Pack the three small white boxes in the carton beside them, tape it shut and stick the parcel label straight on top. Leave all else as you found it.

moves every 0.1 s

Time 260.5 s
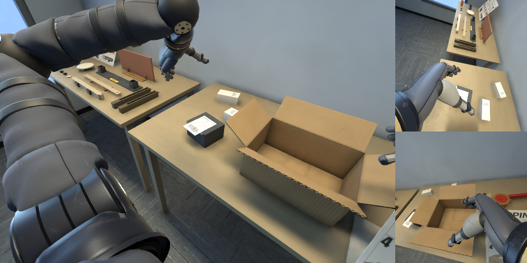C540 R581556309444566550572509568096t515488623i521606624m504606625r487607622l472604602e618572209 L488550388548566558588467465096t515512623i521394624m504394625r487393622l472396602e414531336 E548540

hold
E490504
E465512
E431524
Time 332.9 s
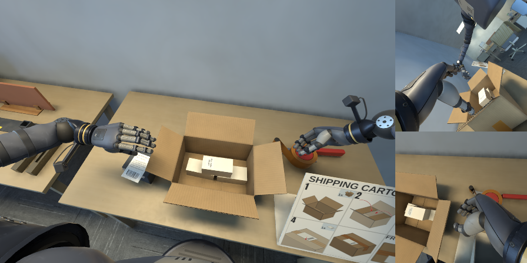C553 R582632331431567471516553583026t515526625i521567625m504567625r488568622l473570609e632562250 L454619320576564505437572530096t515512623i521394624m504394626r487393622l473398603e365573269 E512553

hold
hold
hold
R495513501 L503509499
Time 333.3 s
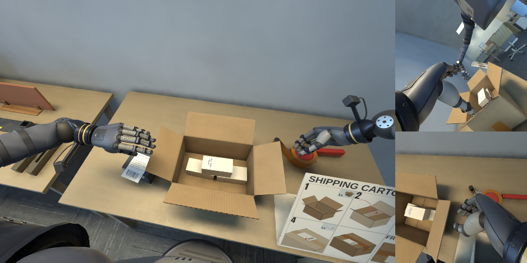C553 R582632331431567471516553584026t515526625i521567625m504567625r488568622l473570609e632562250 L454619320576565505437572530096t515512623i521394624m504394626r487393622l473398603e365573269 E512553

R490525502 L506518498
R487531502 L507522499
R487529503 L507522499
R486528503 L509520498
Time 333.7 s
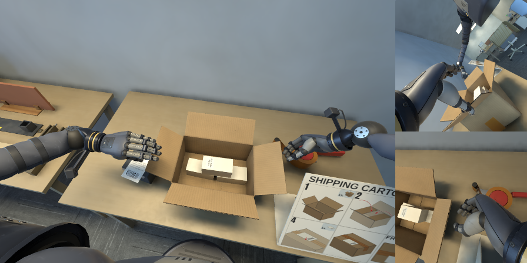C553 R577645332431566471515553583026t515526625i521567625m504567625r488568622l473570609e629567255 L457629319576565504437572530096t515512623i521394624m504394626r487393622l473398603e367580269 E512553

R484523503 L511516497501499500500
R479513503 L516510496501499501500
R475502504e495499512 L522503495500499502500
R477488504500499499500e497491511 L524494496501498505500
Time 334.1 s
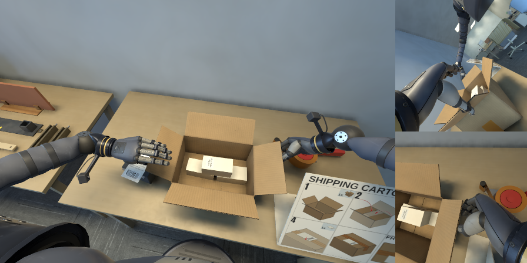C553 R567649334431567471516553583026t515526625i521567625m504567625r488568622l473570609e627569260 L465632318575566506435570529096t515512623i521394624m504394626r487393622l473398603e370586269 E512553

R483477503e500488505 L523488496501498508500
R485472502e501486503 L523485497502498510500
R486472501500499499500 L525486496502497511500
R482474503 L528489496502497511500
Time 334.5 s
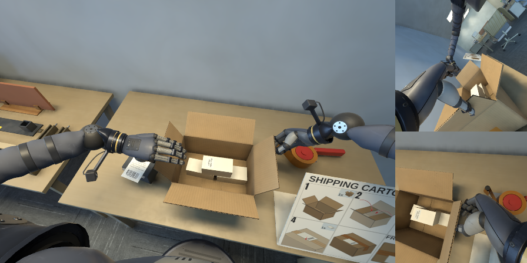C553 R561638334433568470515552584025t514527624i521567625m504567625r488568622l473570609e627564262 L475627317563577510424558528096t516513623i521394624m504394626r487393622l473398603e369582273 E512553

R477478504500499499500t501499500 L531492496502497512500t499499500
R474484504499499498500 L532496496502496512500
R472488504499499498500 L532500495502496512500t499498501
R470493505500499499500 L532505495502497512500
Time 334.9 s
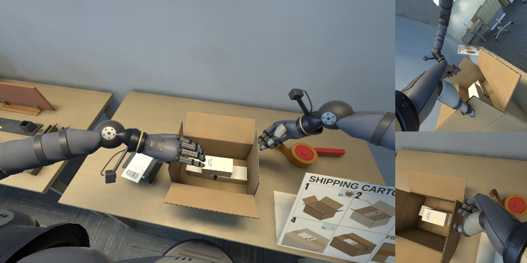C553 R550631336435569468516553584026t515526625i520568625m504567625r488568622l473570609e624560268 L488627315547587515413543526096t515516622i521394624m504394626r487393622l473398603e373583282 E512553

R470496505500498498500i501499500 L532508496502497512500t499495502
R471503505 L530513496502496513500
R472509504499499498500e484500522 L528517497503496513500t499494502
R473513504499499498500e483501522 L526520498503496512500
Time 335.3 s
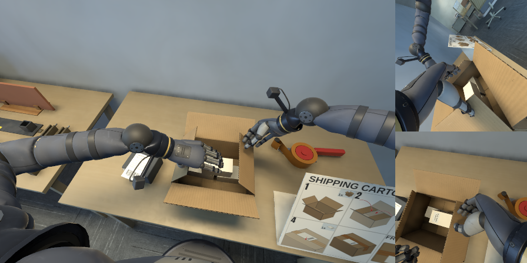C553 R538633338438571467516553583026t515526625i521566625m504567625r488568622l473570609e618560277 L500633314529593520406524523096t515515622i521394624m504394626r487393622l473397603e385590295 E512553

R475515504500499498500 L524523498502496512500t500494502
R479517503500499499500 L520526499502496512500t500493502
R484519502i500502501 L516529500502496511500
R488520502i500502501 L513531499502497510500t500492503e529529494
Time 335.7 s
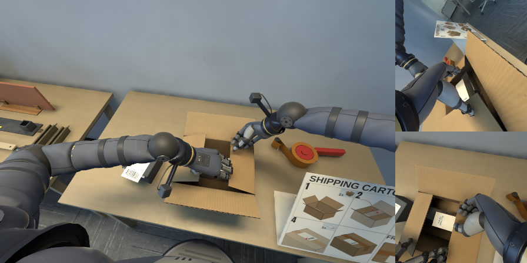C553 R530640339439572466515553583025t515526625i521567625m504566625r488568621l473570609e612563284 L508643314512596525402507518096t515512623i521395624m504397626r487393622l473397603e399600300 E512553

R490516502t500504500i500497501m500498501r500496500l500496500 L511530499502497510500e527532487
R497494505t500508498i500496499m500498500 L507522499m500495499e518522490
R504471510t501518495i499490497m500495498r500495500l500494500 Le506509495
R506462519502500500500t503526490i499486495m500492497
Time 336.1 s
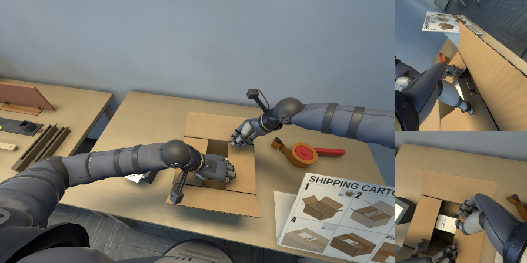C553 R529635343439572466515553584007t516539621i521560624m504563624r488563622l472565609e610562285 L510650313505596526401500516096t514511623i521394624m504393625r487393622l473397603e406609297 E512553

R502469525503499501500t500497501i500501500m499500500l500498500 L499503500
R498480537504499502500t500500501i500498500m500499500 L499503500499500501500t501496501
R497489547506500502500t499487505i500504502m500501502 Lt502497501
R495495552507500502500t500501500i500500501m500499500 L499504501
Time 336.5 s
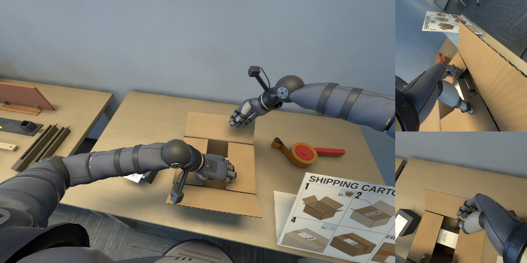C553 R528627360438573471513547587007t516537623i521559624m504561625r488562621l472564609e605561290 L510650313504597526401500516096t514510623i521394624m504393625r487393622l473397603e407609297 E512553

R495496553508499502500t499493502i500503501m500500501 Lt502498501
R495498550508500502500
R495503545507500502500 Lt502498500
R497517531 Lt502499500i501501500
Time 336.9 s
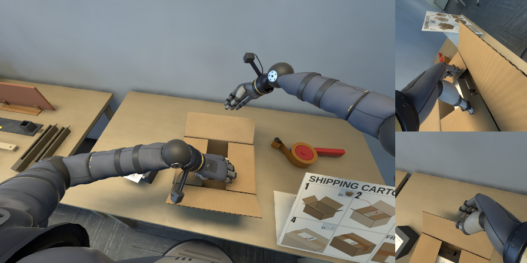C553 R526628380436573477511539592013t515533624i521561625m504561625r488562621l472564609e593567298 L510650314504596526401500516096t515510623i521394624m504393625r487393622l472397603e407609297 E512553

R499531516502501500500 Li501502500
R501539507502501500500 Lt501500500i500503500
R501538502 Li500505501
R499530494 Lt501500500i500508503
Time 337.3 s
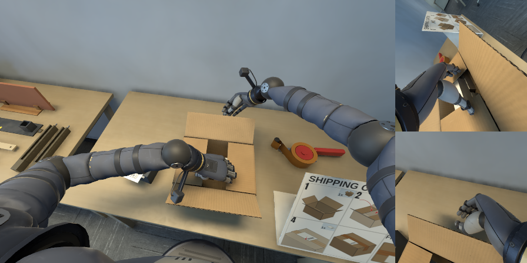C553 R525643382436573478511537592013t515533624i521561625m504561625r488562621l472564609e585576299 L510650313504596526401500516096t515511623i521396624m504393625r487393622l472397603e406609297 E512553

R497519486 Lt502500500i500510503
R497503482503500499500 Li500510503
R497488480505500499500e525482493 Lt501500500i500506501
R497480479505500499500t500498501 Li500505501
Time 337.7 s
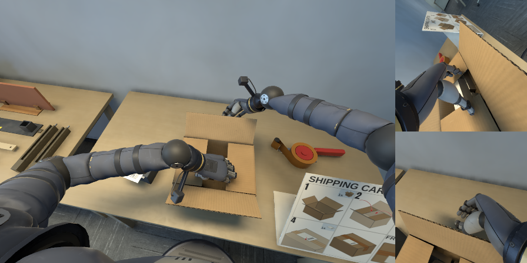C553 R524643375436575482512533594012t515534624i521561625m504561625r488562621l472564609e591575296 L510650313504597526401500516096t515511623i521403626m504393625r487393622l472397603e406610297 E512553

R496479478505500500500 Lt501501500
R496481478504500500500 Lt501502499i500505501
R496484476503500499500 L497503500t501504498
R495488474503500500500 Lt501505498
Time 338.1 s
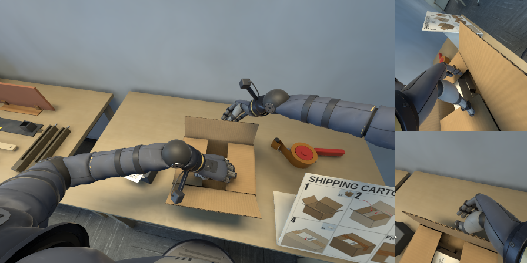C553 R523635365437577486512527596013t515533625i521561625m504561625r488562621l472564609e600566293 L511650313504597526401500516096t515514621i521405627m504393625r487393622l472397603e407609297 E512553

R495491472502500500500t500498500 Lt501503499i500503501
R495496471
R495499471t499497500 Li500501500
R494503471 Li500499499
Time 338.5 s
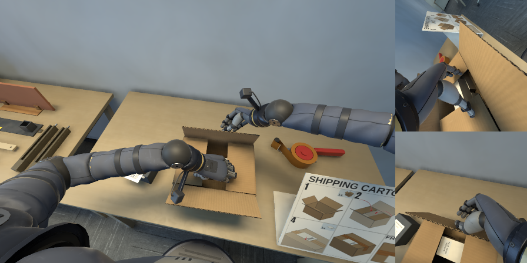C553 R521634353437577487512526596012t515534624i521561625m504561625r488562621l472564609e607564288 L511650313504597526401500516096t515516621i521405627m504393625r487393622l472397603e407609297 E512553

R494505471 Li500498499
R495508471t500495501 Li500500501
R495509473t500494501 Lt501500499i500501501
R497507483t499492502 Li500499499
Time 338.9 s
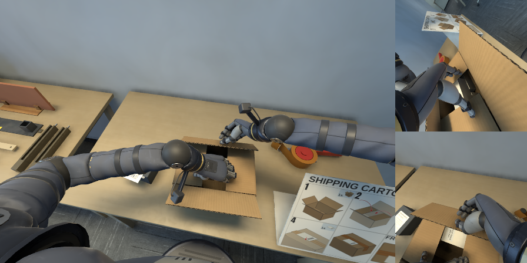C553 R519637342437577488512526596011t516535623i521561625m504561625r488563622l472564609e611568283 L510650313504597526401500516096t516516620i521405627m504393625r487393622l472397603e407609297 E512553

R498504492t498491502 Li500498499
Rt498492502 Lt499498502i501494498
Rr500498500 Lt499497503i501492497
R499503498500500500500t498493502r500497500 L498499500500500499500t499494503m500503500r500503500l500501500
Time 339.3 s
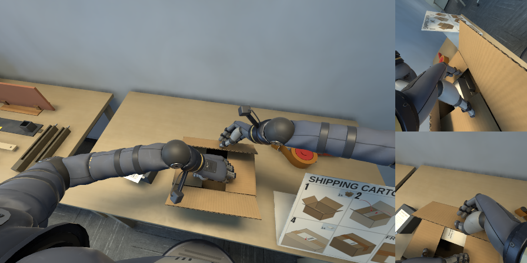C553 R519637342437577488512526596013t516532624i521561625m504561625r488563622l472564609e611569283 L510651313504597525401500516096t515515622i521403627m504393625r487393622l472397603e406609297 E512553

R499507493 L492487501497498493500t499493502i500493498m500501500e486502488
R498511487t498494501r500498499e501507497 L485475502493496488500t500487504i500498500m500502501r500505500l499502501e473497481
R497514485t498496500r499498499 L480470501491495485500t500476504i500508501m500507501e466488483
R497515487t500503499 L480471500491496484500t501475504i500511502m500509501e464481485
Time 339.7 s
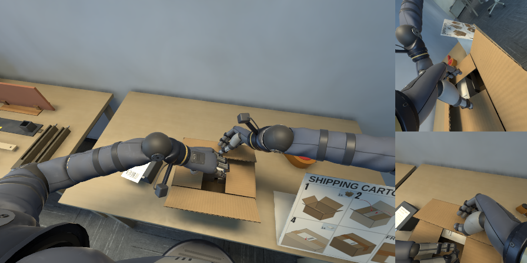C553 R518640338437577488512525596019t514526625i521561625m504561625r488561621l472564609e612571282 L504640313520596517402519510077t515495627i521406627m504399626r487399622l472402606e397607291 E512553

R498516489t501505499 L480478498490497484500t500505499i500495499m500499500
R499514491t501505499 L481484496489498484500t500516497i500491498m500499499
R500510494 L480489495489498485500
R500506497r500500501 L480492494489499485500l500497499
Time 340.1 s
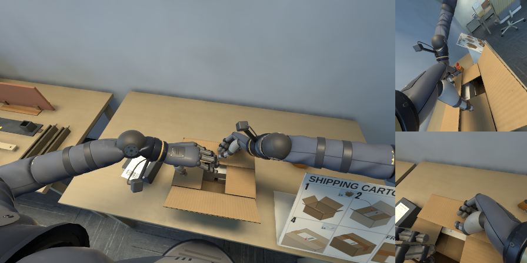C553 R518644335437577488512525596014t515532624i521561625m504561625r487560621l473564609e612575280 L497633311542591503409542502089t515505625i521403627m504400625r487399622l472402606e383598284 E512553

R500504499499500500500r500501501 L479494494490499484500
L479495494490498485500r500501500l500498499
Rr500502501 L477495493490496485500t500496501i500494499m500501501
L476494491491495486500t500490502i500497500m500503501r500504500l500503501
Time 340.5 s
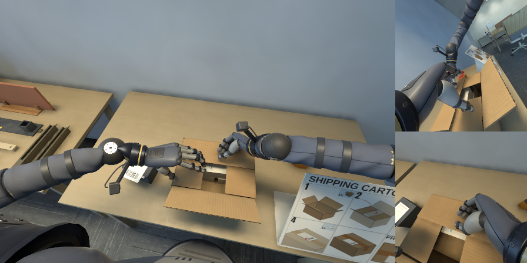C553 R518644335437577488512525596014t515532624i521561625m504561625r488560621l473564609e612575280 L488630308561579493421561491089t515504625i521400626m504400626r487400622l472400605e375594272 E512553

Rr500503501l499500500 L473494489492492487500t500497500i500499499m500503500
L471494487493489487500t500499499i500502499m500504499r500505500l500501501
Rr499503501l498500500 L470494486494488488500t500501499i500505499m500504500l500502501e486485455
Rr499504502 L470494485494487490500t500498499i500504498m500505500r500505500l500505503e488481457
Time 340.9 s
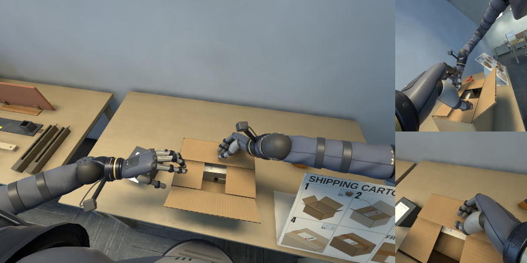C553 R518644335437577488512525596014t515532624i521561625m504561625r487561621l473564609e612575280 L476627303575566498436572473080t515501625i521406627m504406625r487405622l472403606e368589254 E512553

L470494485494487490500t500496500i500504498m500505500r500504500e493485452
L470495485494486489500t500496500i500501499m500505500r500505500l500505502e500491446
Rr500504502 L475501486495488491500t500495500i500504500m500504500r500504500e506498450
Rl499500500 L482509488496490493500t500492500i500505500m500502500r500505500l500504501e510505460
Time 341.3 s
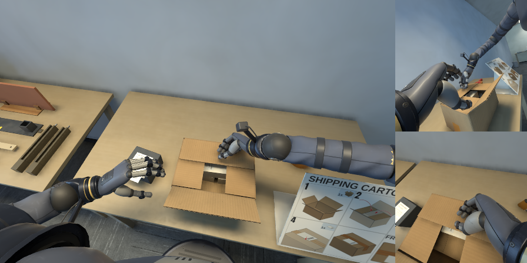C553 R518644335437577488512525596014t515532624i521561625m504561625r488561622l472564609e612575280 L465626297583555508453577457069t515495625i521411625m504411625r487411622l472409609e368585233 E512553

Rr500504501l500500499 L495523492498494495500t500499500i500502500m500502500r500502500l500503501
Rl501500500 L508535494t500496500i500503500m500502500r500503500l500503500
Rr499504501 L519533496t500485499i500508500m500506499
L525523496t500499500i500501500m500501500l500501500
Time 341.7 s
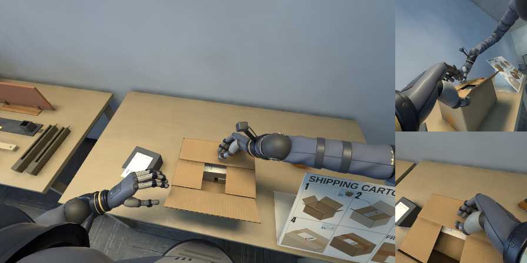C553 R518644334437577488512525596014t515532624i521561625m504561625r488561621l473564609e612575280 L470638294585552510457578454053t515485624i521417625m504416625r487415622l472413609e374594227 E512553

L530512495t500502500i501500500m500501500
L531504497499500501500i500498500
Rr500505502 L522492507496498501500
L510481517492495501500t500501500
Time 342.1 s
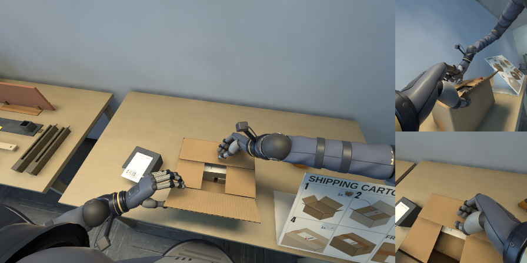C553 R518644334437577488512525596014t515532624i521561625m504561625r488561621l473564609e612575280 L480637296584554510457576450060t515490625i521416625m504415625r487415622l472413609e378601230 E512553

L503477523489493501500
Rr499505502 L502477526488491501500
L503481528487491501500
L503486530487491502500t500496500
